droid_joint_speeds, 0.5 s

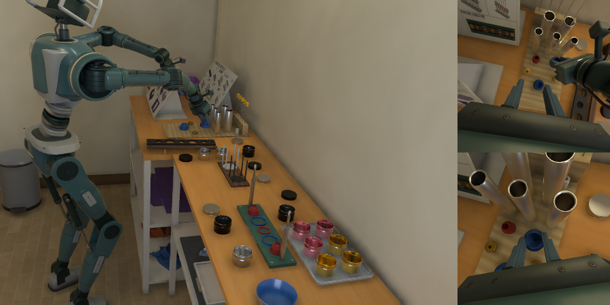R joints 88 13 -118 54 -98 43 -133, 688 -115 72, 50 4 -86, 10 -99 1, 32. L joints 100 16 -108 77 83 -54 41, 616 13 203, 45 -20 -87, -43 -90 -1, 40. Torso joints 437. Base. Camera -612 -1676 830, 63 66 -41, 75 -66 9

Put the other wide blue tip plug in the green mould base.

[0.41, 0.35, 0.08, 0.44, 0.23, 0.20, -0.32, 1.00, -0.34, -0.25, -0.16, -0.26, -0.26, 0.26, 0.18, 0.64, -0.001, 0.000, 0.000, 0.000]
